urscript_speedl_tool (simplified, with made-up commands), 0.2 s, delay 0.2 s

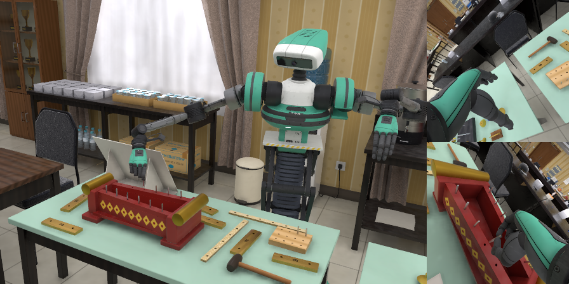R -280 687 1570, 2 100 -6, 15 -7 -99, 0, tips 18 36 106, 19 53 107, 6 45 65, -10 42 57, -22 41 52. L 621 453 1369, 0 100 1, 43 -1 90, 96, tips 15 12 123, 21 -106 124, 4 -106 125, -13 -107 122, -28 -104 102. Base. Camera 867, 1 30 95, 100 -4 0

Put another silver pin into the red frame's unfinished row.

right: speedl(in_tool([0.005, -0.013, 0.019, -0.06, 0.01, 0.00]), a=5)
right: rq_move(254)
right: set_thumb([0.000, 0.000, 0.000])
right: set_index([0.000, 0.000, 0.000])
right: set_middle([0.000, 0.000, 0.000])
right: set_ring([0.000, 0.000, 0.000])
right: set_little([0.000, 0.000, 0.000])
left: speedl(in_tool([0.000, 0.000, 0.000, 0.00, 0.00, 0.00]), a=5)
left: rq_move(0)
left: set_thumb([0.000, 0.000, 0.000])
left: set_index([0.000, 0.000, 0.000])
left: set_middle([0.000, 0.000, 0.000])
left: set_ring([0.000, 0.000, 0.000])
left: set_little([0.000, 0.000, 0.000])
set_base([0.000, 0.000, 0.00])
